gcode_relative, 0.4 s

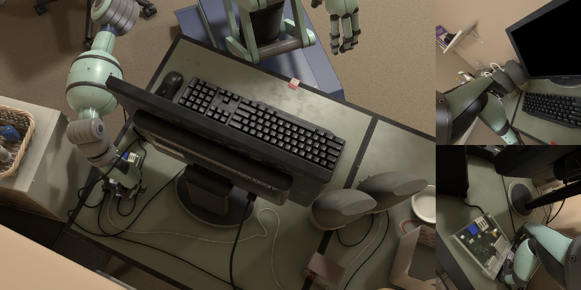R 602 -622 15, 25 -40 -88, 54 81 -22, 12, tips 16 28 106, 18 67 108, 7 43 69, -10 42 60. L 505 -93 330, 0 0 -100, -100 0 0, 96, tips 15 12 123, 21 -106 124, 4 -106 125, -13 -107 122. Camera 1006 -490 1240, -34 10 -94, 33 94 -2

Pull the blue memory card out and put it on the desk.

T1 G91 G1 X-3.7 Y3.4 Z-2.3 A3.8 B5.8 C-0.7 S12.9
T1 M100 (ring) 0.1 -1.5 2.1
